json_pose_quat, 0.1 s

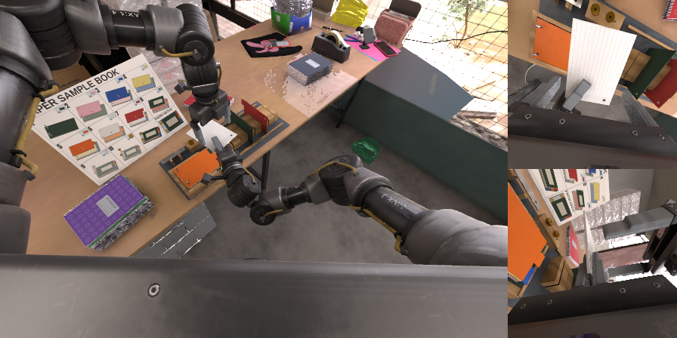R 544 140 908, 87 50 0, 0 0 100, 4. L 561 138 945, 0 0 -100, 81 -58 0, 110. Base. Camera 119 2 1427, 52 1 -85, 2 -100 0
{"right": {"position": [0.544, 0.140, 0.908], "rotation": [0.356, 0.354, 0.613, 0.610], "gripper": 0.004}, "left": {"position": [0.561, 0.138, 0.945], "rotation": [0.000, 0.889, 0.457, -0.002], "gripper": 0.110}, "base": [0.000, 0.000, 0.000]}

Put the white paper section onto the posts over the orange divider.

{"right": {"gripper": 0.000}, "left": {"position": [0.561, 0.138, 0.938]}}
